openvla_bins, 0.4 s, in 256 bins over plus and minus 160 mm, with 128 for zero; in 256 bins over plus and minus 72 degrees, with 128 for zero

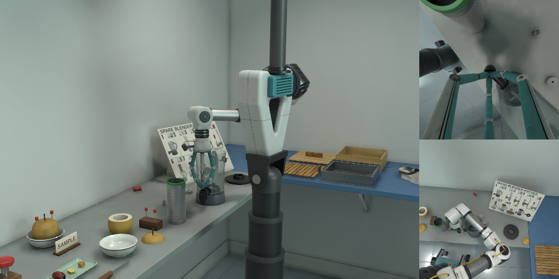R -28 191 2002, 2 99 16, -1 -16 99, 1, tips 0 -7 199, 6 4 198, -6 4 199. Base. Camera 716, 0 -98 -21

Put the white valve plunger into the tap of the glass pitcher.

128 129 128 128 128 128 0 128 126 129 131 129 129 125 130 130 128 128 128
